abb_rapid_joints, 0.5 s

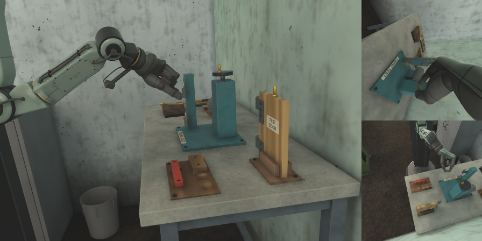R joints -10 -10 129 34 -72 -95, 506 185 186, 72 5 -69, -5 100 3, 7, tips 19 37 149, 22 73 150, 8 53 80, -13 50 72. Torso joints 764. Camera 627 -657 339, -13 95 -27, 99 11 -8
MoveAbsJ [-10.2,-9.9,129.2,34.2,-72.0,-94.5], vmax, fine, tool0;
g_MoveTo 7.2;
Set_thumb [19.4,36.6,148.8];
Set_index [21.6,72.9,150.2];
Set_middle [8.4,53.1,80.5];
Set_ring [-13.2,49.6,71.7];
Set_torso [764.4];

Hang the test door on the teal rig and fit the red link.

MoveAbsJ [-11.2,-1.7,126.7,47.1,-87.7,-103.5], vmax, fine, tool0;
g_MoveTo 0.0;
Set_thumb [20.2,41.8,147.6];
Set_index [22.3,67.3,148.6];
Set_middle [8.3,53.1,80.3];
Set_ring [-13.2,49.4,72.4];
